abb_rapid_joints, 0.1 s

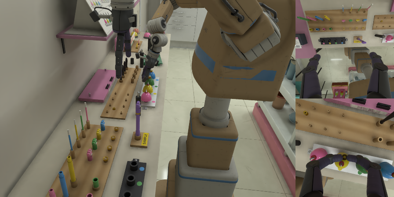R joints 82 52 -120 121 -46 -38 -132, 345 -295 88, 33 6 -94, 17 -99 0, 8, tips 0 -13 130, 0 12 131. L joints 135 29 -107 110 -83 38 -103, 341 225 409, 0 0 -100, 0 -100 0, 126, tips 0 75 146, 0 -74 147. Torso joints 625. Base. Camera 216 854 677, 7 -85 -52, -99 -10 3
T_ROB_R: MoveAbsJ [82.5,51.7,-120.4,121.0,-45.9,-37.6,-132.2], vmax, fine, tool0;
T_ROB_R: g_MoveTo 7.9;
T_ROB_R: Set_thumb [0.0,-12.8,130.0];
T_ROB_R: Set_index [0.0,11.7,130.7];
T_ROB_L: MoveAbsJ [135.2,29.5,-107.0,110.4,-83.0,38.4,-102.6], vmax, fine, tool0;
T_ROB_L: g_MoveTo 126.1;
T_ROB_L: Set_thumb [0.0,74.6,146.0];
T_ROB_L: Set_index [0.0,-74.0,146.6];
Set_torso [625.5];
Set_base [0.0,0.0,0.0];

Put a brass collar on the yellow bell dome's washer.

T_ROB_R: MoveAbsJ [84.5,52.1,-122.5,126.8,-48.6,-40.2,-127.0], vmax, fine, tool0;
T_ROB_R: g_MoveTo 0.0;
T_ROB_R: Set_thumb [0.0,-3.8,125.0];
T_ROB_R: Set_index [0.0,-2.2,122.7];
T_ROB_L: MoveAbsJ [135.1,29.5,-107.0,110.4,-82.9,38.2,-102.5], vmax, fine, tool0;
Set_base [0.0,-0.1,0.0];
